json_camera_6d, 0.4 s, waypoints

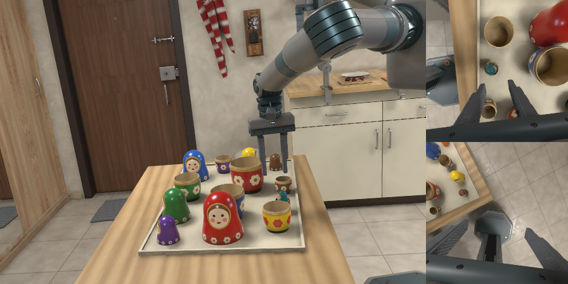R 375 -382 1632, 11 95 29, 64 -29 71, 128. L 184 83 1275, 11 95 29, -99 12 -2, 50. Base. Camera 1461, -11 -95 -29
{"right": {"position": [0.375, -0.382, 1.632], "rotation": [-0.758, -0.108, 0.644, 0.643, -0.291, 0.708], "gripper": 0.128}, "left": {"position": [0.184, 0.083, 1.275], "rotation": [0.058, 0.286, -0.956, -0.992, 0.122, -0.024], "gripper": 0.050}, "base": [0.000, 0.000, 0.000]}

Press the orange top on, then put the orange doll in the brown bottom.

{"right": {"position": [0.373, -0.381, 1.632], "rotation": [-0.758, -0.108, 0.644, 0.643, -0.290, 0.708], "gripper": 0.128}, "left": {"position": [0.098, 0.035, 1.404], "rotation": [0.057, 0.286, -0.957, -0.992, 0.124, -0.022], "gripper": 0.050}, "base": [0.000, 0.000, 0.000]}
